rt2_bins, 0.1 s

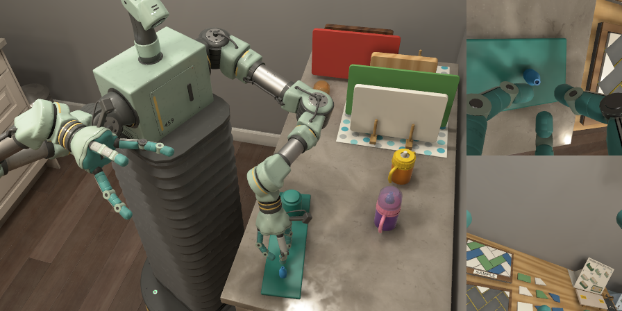R 439 -345 597, 98 16 -14, 18 -98 12, 142, tips 0 -82 147, 71 41 147, -71 41 147. L 530 -71 98, 33 -19 -93, 83 -40 38, 25, tips 0 20 146, 18 -10 147, -18 -10 146. Base. Camera 1033 -629 1259, -53 46 -71, 72 69 -9

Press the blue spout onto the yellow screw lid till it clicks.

0 128 128 128 128 128 128 0 128 128 128 128 128 128 128 128 128 128 128 128 128 128 128 211 128 128 128 128 128 128 128 128 128 128 128 128
